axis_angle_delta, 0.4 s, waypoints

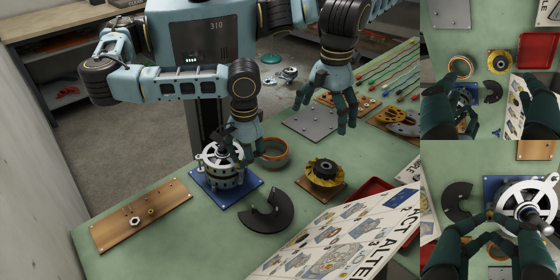R 434 51 125, 0 0 -100, -87 -50 0, 8, tips 18 -12 130, 19 12 130, -19 5 128, -19 -5 128. L 423 241 221, 0 0 -100, 87 49 0, 110, tips 19 63 131, 19 -63 131, -19 -63 131, -19 63 132. Base. Camera 917 -51 611, -76 3 -65, 11 99 -9

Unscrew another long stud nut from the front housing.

right position: 0.9 0.3 0.1; rotation: 0.00 0.00 -1.00 31.2; gripper: 2.6; thumb: 0.0 -1.0 0.0; index: 0.0 1.0 0.0; middle: 0.0 1.3 0.2; ring: 0.0 -1.3 0.2
left position: 0.0 0.0 0.0; gripper: 11.0; thumb: 0.0 0.1 0.0; index: 0.0 -0.1 0.0; middle: 0.0 -0.1 0.0; ring: 0.0 0.1 0.0
base: 0.0 0.0 0.0
